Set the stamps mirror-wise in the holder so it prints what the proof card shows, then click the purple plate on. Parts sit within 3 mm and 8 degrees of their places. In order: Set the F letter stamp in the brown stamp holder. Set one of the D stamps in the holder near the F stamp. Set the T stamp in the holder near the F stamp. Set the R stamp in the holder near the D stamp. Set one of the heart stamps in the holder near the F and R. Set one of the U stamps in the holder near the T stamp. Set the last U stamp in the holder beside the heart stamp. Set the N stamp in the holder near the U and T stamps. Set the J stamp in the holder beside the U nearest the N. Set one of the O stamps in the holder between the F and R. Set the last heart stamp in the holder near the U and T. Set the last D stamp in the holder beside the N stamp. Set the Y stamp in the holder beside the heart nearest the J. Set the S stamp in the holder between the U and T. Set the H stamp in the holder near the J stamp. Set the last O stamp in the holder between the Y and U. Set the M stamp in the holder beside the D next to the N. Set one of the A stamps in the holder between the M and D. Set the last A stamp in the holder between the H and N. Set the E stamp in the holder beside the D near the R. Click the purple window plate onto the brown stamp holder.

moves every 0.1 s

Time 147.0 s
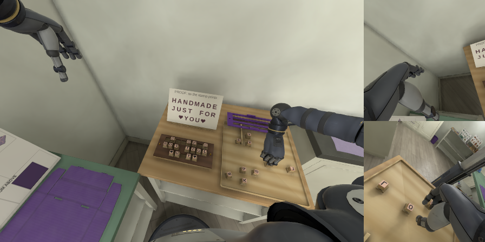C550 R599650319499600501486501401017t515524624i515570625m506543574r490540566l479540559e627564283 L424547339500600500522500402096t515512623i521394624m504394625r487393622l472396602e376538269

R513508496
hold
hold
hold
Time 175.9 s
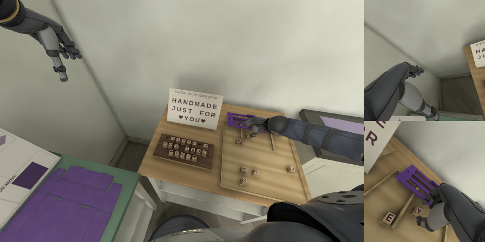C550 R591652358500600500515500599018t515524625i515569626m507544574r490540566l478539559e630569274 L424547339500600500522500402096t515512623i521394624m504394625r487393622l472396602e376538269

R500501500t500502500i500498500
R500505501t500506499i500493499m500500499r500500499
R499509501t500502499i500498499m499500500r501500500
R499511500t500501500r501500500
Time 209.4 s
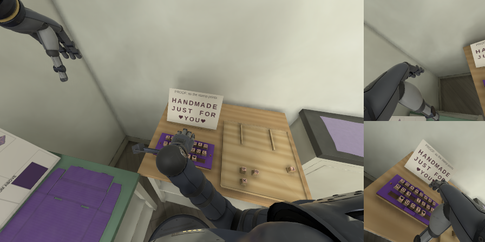C550 R495626314499600505523495597096t515467610i521626610m504627611r487627607l470622587e541632256 L424547339500600500522500402096t515512623i521394624m504394625r487393622l472396602e376538269

R499500499
hold
hold
hold
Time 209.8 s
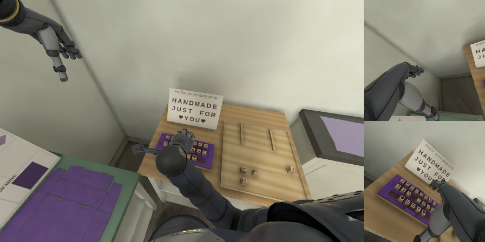C550 R495626314499600505523495597096t515467610i521626610m504627611r487627607l470622587e541632257 L425547339500600500522500402096t515512623i521394624m504394625r487393622l472396602e376538269

hold
hold
hold
hold
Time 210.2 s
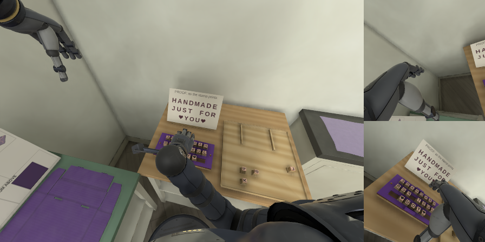C550 R495626314499600505523495597096t515467610i521626610m504627611r487627607l470622587e541632257 L425547339500600500522500402096t515512623i521394624m504394625r487393622l472396602e376538269

hold
hold
hold
hold
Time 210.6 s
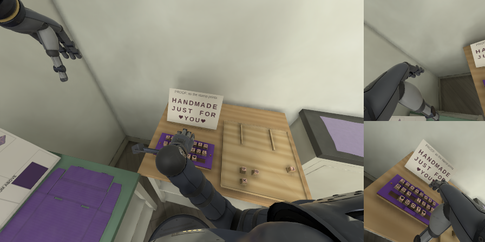C550 R495626314499600505523495597096t515467610i521626610m504627611r487627607l470622587e541632257 L425547339500600500522500402096t515512623i521394624m504394625r487393622l472396602e376538269

done
